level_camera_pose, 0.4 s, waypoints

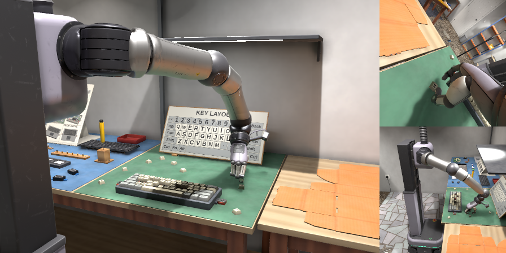R 158 397 971, 0 100 0, -21 0 -98, 13, tips 14 21 91, 14 58 92, 5 37 62, -8 33 55. Base. Camera 421, 0 22 97, 100 1 0
R539599493500600500479500402013t500500500i500500500m500500500r500500500 B500500500

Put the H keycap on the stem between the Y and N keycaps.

R540605492500600500481500402014
